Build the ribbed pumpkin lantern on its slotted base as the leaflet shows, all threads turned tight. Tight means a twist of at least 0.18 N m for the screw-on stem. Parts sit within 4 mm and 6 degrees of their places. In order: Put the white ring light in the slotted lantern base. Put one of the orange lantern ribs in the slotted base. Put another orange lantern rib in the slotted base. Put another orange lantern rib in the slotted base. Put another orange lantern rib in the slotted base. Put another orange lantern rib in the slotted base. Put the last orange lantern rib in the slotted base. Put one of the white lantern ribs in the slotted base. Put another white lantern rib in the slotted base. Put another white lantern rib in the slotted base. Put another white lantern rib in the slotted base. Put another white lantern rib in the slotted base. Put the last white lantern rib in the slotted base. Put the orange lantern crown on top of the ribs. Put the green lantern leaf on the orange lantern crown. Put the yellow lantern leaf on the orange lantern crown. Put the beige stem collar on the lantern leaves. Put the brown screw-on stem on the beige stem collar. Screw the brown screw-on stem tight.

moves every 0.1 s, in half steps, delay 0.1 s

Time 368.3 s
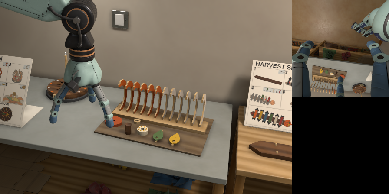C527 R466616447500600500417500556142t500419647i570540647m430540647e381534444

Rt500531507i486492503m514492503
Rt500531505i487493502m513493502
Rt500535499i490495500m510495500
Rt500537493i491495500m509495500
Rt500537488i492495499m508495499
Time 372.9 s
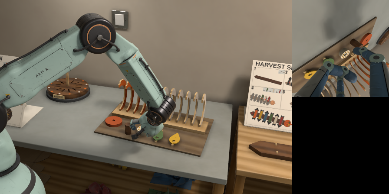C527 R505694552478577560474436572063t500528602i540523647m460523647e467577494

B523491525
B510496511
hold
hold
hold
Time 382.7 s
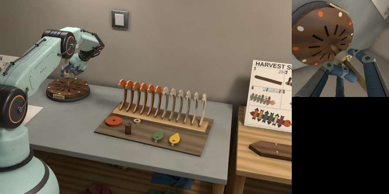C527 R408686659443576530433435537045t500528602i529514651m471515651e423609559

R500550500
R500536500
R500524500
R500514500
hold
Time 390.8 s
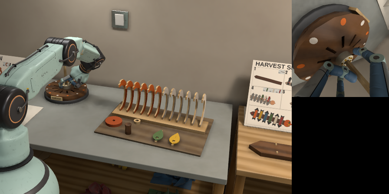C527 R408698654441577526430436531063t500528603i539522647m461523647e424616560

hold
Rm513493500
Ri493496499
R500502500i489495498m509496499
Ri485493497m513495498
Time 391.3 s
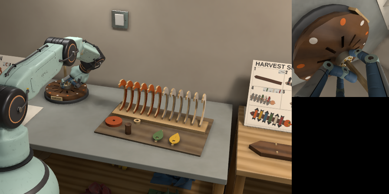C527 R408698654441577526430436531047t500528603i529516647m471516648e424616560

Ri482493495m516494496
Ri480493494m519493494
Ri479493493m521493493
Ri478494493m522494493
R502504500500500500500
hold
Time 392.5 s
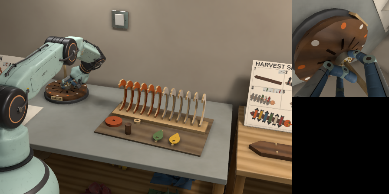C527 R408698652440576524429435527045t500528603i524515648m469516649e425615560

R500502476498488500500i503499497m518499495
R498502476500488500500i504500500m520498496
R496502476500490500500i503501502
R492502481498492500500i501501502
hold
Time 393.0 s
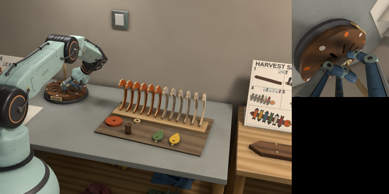C527 R409698648438576520427435522051t500528603i525513645m459517649e426613559

hold
Rm522499496
Rm520499496
hold
Rm517500497
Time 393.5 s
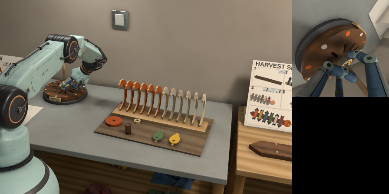C527 R409698647438576519427435522049t500528603i525514646m462516648e426613559

hold
Rm516499497
Rm516499496
hold
hold
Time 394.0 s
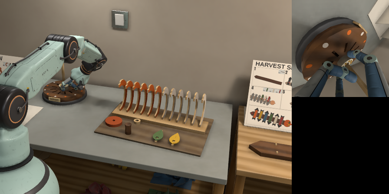C527 R408698647438576518427435522048t500528603i525514646m464516647e426613559

Rm515500496
hold
hold
R497500496m514500496
Rm514500496
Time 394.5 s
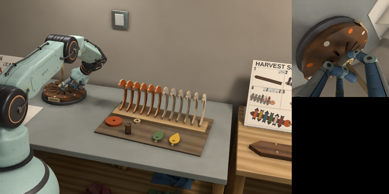C527 R408699647438576518427436521046t500528603i525514646m467516646e426613559

Rm514500496
Rm513500496
Rm513500496
Rm513500496
Rm513500496
Rm512500496
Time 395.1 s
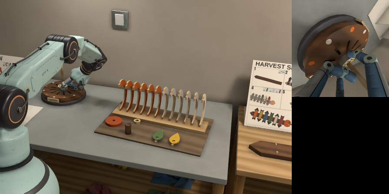C527 R409698647438576518427436521041t500528603i525514646m474513643e426613559

Rm511501496
hold
hold
hold
hold
hold
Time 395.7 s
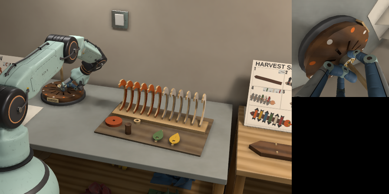C527 R408699646438576518427436521034t500528603i525514646m484511638e426613559

hold
hold
hold
hold
hold
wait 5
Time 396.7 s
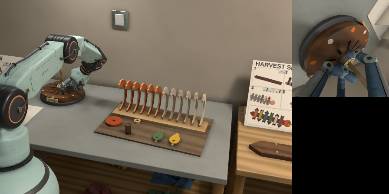C527 R408698646438576518427435521034t500528603i525514646m485512638e426613559

R503498508500500502500
R507494515503502504500
R501486518504504509500
R493478516505506517500
R488478514505506517500i498502500
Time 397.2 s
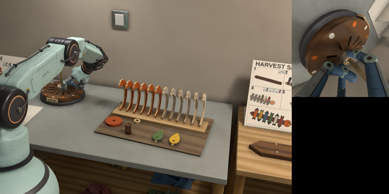C527 R409697649435574519429433521035t500528603i526513646m486514638e427617560

R486478515505506513500i494505500
R482486512504504509500i498501500
R481492508i500499500
R489498504i500498500
hold
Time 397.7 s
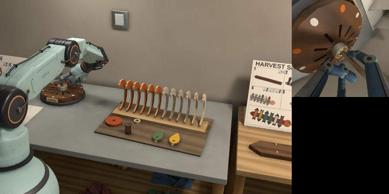C527 R404692652429566525438425521035t500528603i525515647m486514638e427617560

Ri499499499
Ri498499499
Ri500501500m508494502
Ri491496500m507492502
Ri491496502m506492502
Rm509491498
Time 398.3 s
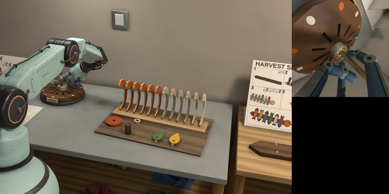C527 R404692652429566525438425521031t500528603i525514647m490510640e426617560

Rm511492496
Rm512492495
hold
hold
hold
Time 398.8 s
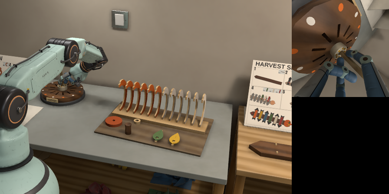C527 R404692652429566525438425521022t500528603i523512650m503498637e426617560

Rt500500499
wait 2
R503502495
R506502487t500500501
R507500482
R507500480
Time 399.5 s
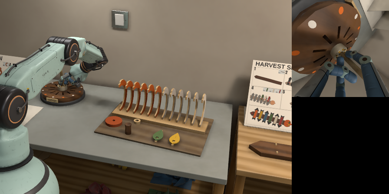C527 R404692651429566525438425521022t500528602i520511650m505497636e427614559

R506500479i498499500
R508500478t500500498
R508500478
R507500480
R507500480
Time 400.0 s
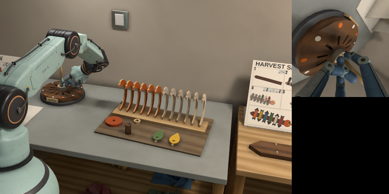C527 R406692645429566525438425521019t500528601i516509649m505497636e428607558

R507500480
R506500479t500500501
R506502479t500500502
R507500480
R507500484
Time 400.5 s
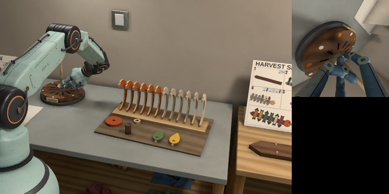C527 R408692640429566525438425521019t500528602i516509649m505497636e429602556

R502500498
R498500511t500500499
R496500509t500500498
hold
R500500500
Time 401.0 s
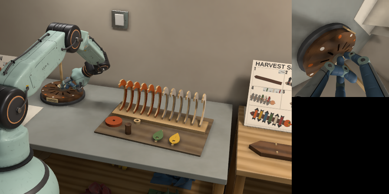C527 R408692639429566525438425521019t500528602i516509649m505497636e429601556

hold
Rt500500501
Rt500500502
R502498500t500487525i498498498m482511511
R508488497496504501500t500453543i507504498m472516511
R513476495494510501500t500452537
R513476495489520504500t500462520i508505499
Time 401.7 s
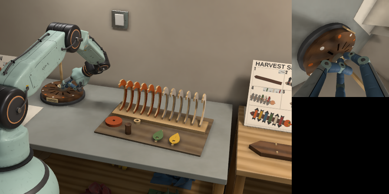C527 R409691639429566525438425523011t500513626i516509647m492505644e430600555

R508482497483530509500t500482506
R504488499478540512500t500492502
R500492500475546517500
R498494500475548519500
R496496501475548521500
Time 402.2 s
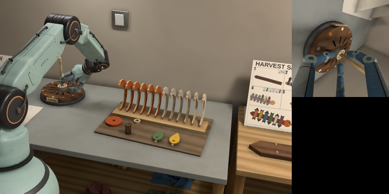C527 R411687639432564535457426552037t500474646i524514647m477513647e430592552

R496498503476548523500
R496500503478546524500
R494500503476546527500
R494500501477546529500
R496500501479544530500
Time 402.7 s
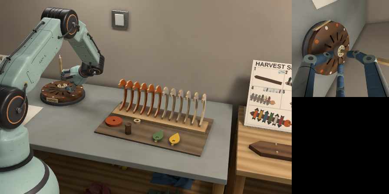C527 R410686640438560551502437578037t500473646i524514647m477513647e428586550

R496500503482544532500
R494500503482544534500
R494500503482542536500
R494502503483540540500
R493502505483538540500
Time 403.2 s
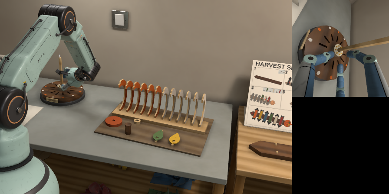C527 R409686641445553565552460576037t500473646i524514647m477513647e427584550

R491500508486534535500
R491500508490530532500
R492502510492520524500
R492502512497512515500
R494500509
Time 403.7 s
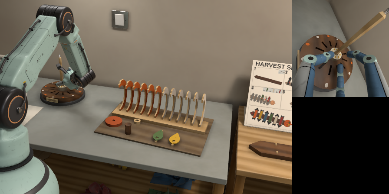C527 R407686643450544574580490559037t500473646i524514647m477513647e424585551

hold
R498500500500500500500
hold
hold
hold
R494502509
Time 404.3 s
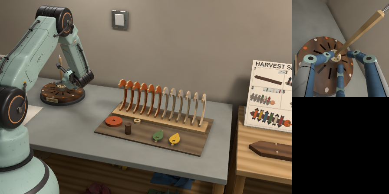C527 R406686644451543576582493557037t500473646i524514647m477513647e424585551

R486506521
R481506528
R479504530
R477502531
R479502530
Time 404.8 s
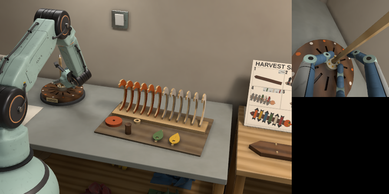C527 R402687650451543575581493558037t500473646i524514647m477513647e421588553

R483500528
R484502523
R490502514
hold
R500498500500500500500
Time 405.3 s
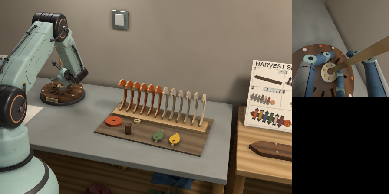C527 R398688656451543575582493557037t500473646i524514647m477513647e418592556

hold
Rt500505500i496498500m505497500
R502500500
Ri496498500
Rt500505500i496497500m505497500
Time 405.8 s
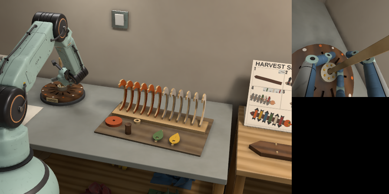C527 R398687656451543575582493557030t500478646i521512647m481511647e418592556

Ri496497500m505497500
Rt500504500i496497500m505497500
Rt500505500i496498500m505497500
Ri495498500m505497500
Rt500505500i495498500m505497500
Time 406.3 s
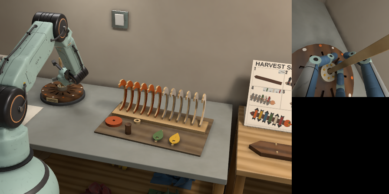C527 R398687656451543575582493557016t500484646i515509647m487507647e418592556

Rt500505500i495497500m505497500
Rt500505500i495497500m505497500
Rt500505500i495497500m505497499
Rt500505500i495497500m504498499
Rt500505500i495497499
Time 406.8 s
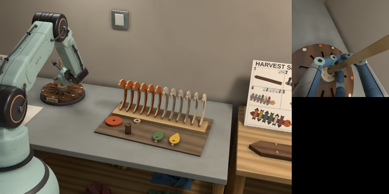C527 R398687656451543575582493557001t500491647i508505647m494504647e418592556

Rt500502499i496498498m504497498
Rt500504497i494496496m507495496
Rt500505497
R502500498t500505498i494497497
hold
R503500495
R503500493
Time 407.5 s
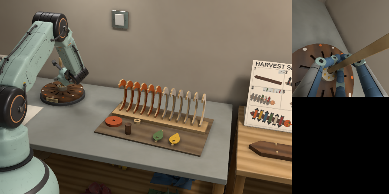C527 R398687656451543575582493557000t500492647i507504647m494503647e418592555

R505500493
R506500491t500504498m507497497
R508500490
R508500488i495497497
R510502488
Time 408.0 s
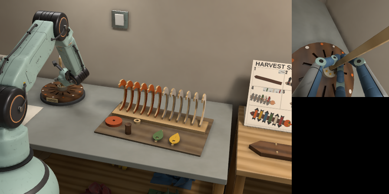C527 R399687654451543576582493557000t500492647i507504647m494503648e419590555

R510502488t500510495i488493493m513493492
R510500488t500522486i474486480m526485478
R512500490t500533476i464480464m537478462
R512500490t500533475i464481463m537478460
Ri464482464m537479461
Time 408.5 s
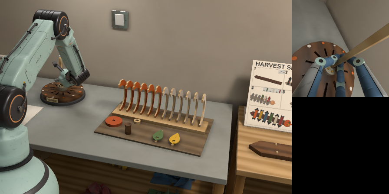C527 R400687652451543576582492557000t500492647i506501646m496503647e420590554

hold
hold
hold
hold
R510500488
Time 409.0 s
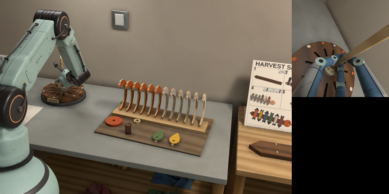C527 R401688651451543576582492557000t500492647i506501646m496503647e420589554

R513500481
R516500477
R519500472
R522500467
R522500467
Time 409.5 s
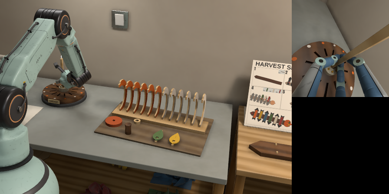C527 R403687648451543576582492557000t500493647i506501646m497503647e421588553

R521500470
R519500472
R513500481
R508500488
R505500493
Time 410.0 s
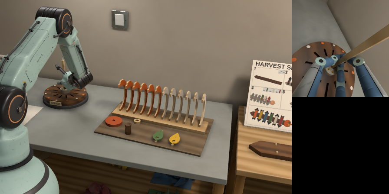C527 R405688644451543576582493557000t500493646i506501646m497503647e423586552

hold
hold
Rt500517490i479489485m521487484
Rt500499500i499500500m501500500
Rt500498500i502501500m498501500
R502500498t500496499i503502499m497502499
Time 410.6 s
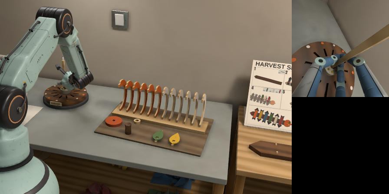C527 R405687644451543576582493557000t500491647i507502647m495504648e424586552

Rt500491499i508505499m490505499
Rt500479499i515510500m480510499
Rt500485500m480510499
Rt500492500i509507501m489506500
Rm497501500
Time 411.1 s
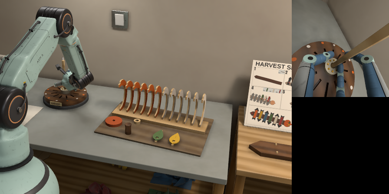C527 R406688644451543575582493557036t500472646i521511646m477514646e424586552

Rt500501500
hold
hold
R508498488
R516496475
R522494467
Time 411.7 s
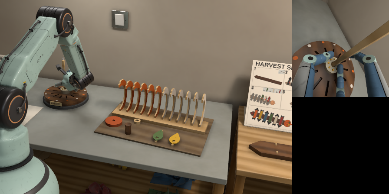C527 R407687642451543576582493557038t500473646i523513647m476513646e424586551

R524496463
R521496470
R514496479
R506500491
hold
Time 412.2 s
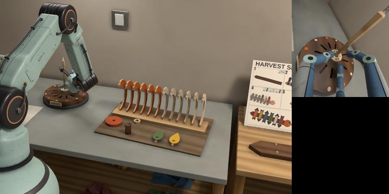C527 R412686635451543576582493557038t500473646i523513647m476513646e428582548

hold
R500500500
R502498500t500505500i496498500m504498501
R506484497499498494500t500510500m509495501
R511470496500494488500t500504500i495497500m506497500
R525464491500488476500t500505500i495497500m505497500
